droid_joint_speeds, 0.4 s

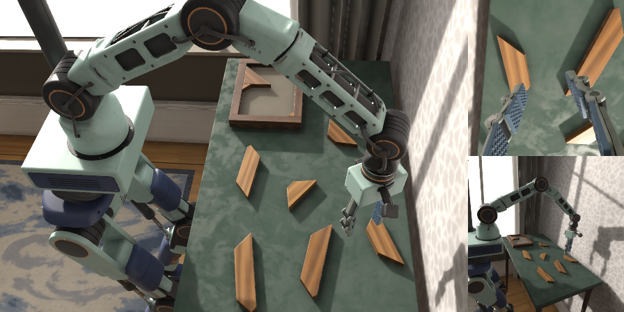R joints 6 53 -6 77 6 52 48, 613 -95 115, -2 1 -100, -88 -48 2, 60. Torso joints 388. Base. Camera 476 -649 1000, -14 62 -77, 99 12 -8

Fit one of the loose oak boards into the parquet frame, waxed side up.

[-0.09, 0.49, -0.05, -0.61, 0.08, 0.13, 0.35, 0.56, 0.000, 0.000, 0.000, 0.000]
